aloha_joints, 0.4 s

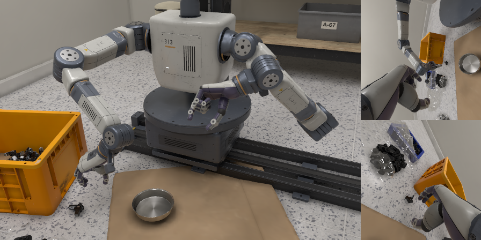R joints 88 12 -118 84 -107 98 -49, 535 -127 167, -22 -13 -97, 48 -88 1, 51, tips 15 14 124, 23 80 125, 6 79 125, -10 40 66, -21 39 60. L joints 19 52 8 130 100 -77 -69, 437 213 421, 62 -27 -74, 22 96 -16, 32, tips 15 -14 124, 15 -79 125, 6 -43 74, -10 -40 66, -21 -39 60. Torso joints 28. Base. Camera 1207 564 885, -77 -42 -48, -46 89 -3
[0.328, 0.910, 0.132, 2.272, 1.744, -1.350, -1.197, 0.34, 0.015, -0.014, 0.124, 0.015, -0.079, 0.125, 0.006, -0.043, 0.074, -0.010, -0.040, 0.066, -0.021, -0.039, 0.060, 1.541, 0.213, -2.055, 1.461, -1.862, 1.703, -0.848, 0.53, 0.015, 0.014, 0.124, 0.023, 0.080, 0.125, 0.006, 0.079, 0.125, -0.010, 0.040, 0.066, -0.021, 0.039, 0.060, 0.028, 0.000, 0.000, 0.000]

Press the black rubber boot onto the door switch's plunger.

[0.328, 0.910, 0.132, 2.272, 1.744, -1.349, -1.197, 0.33, 0.015, -0.014, 0.124, 0.015, -0.080, 0.125, 0.006, -0.043, 0.074, -0.010, -0.040, 0.065, -0.021, -0.039, 0.059, 1.545, 0.201, -2.047, 1.454, -1.852, 1.714, -0.850, 0.53, 0.015, 0.014, 0.124, 0.023, 0.080, 0.126, 0.006, 0.079, 0.125, -0.010, 0.040, 0.066, -0.021, 0.039, 0.060, 0.028, 0.000, 0.000, 0.000]
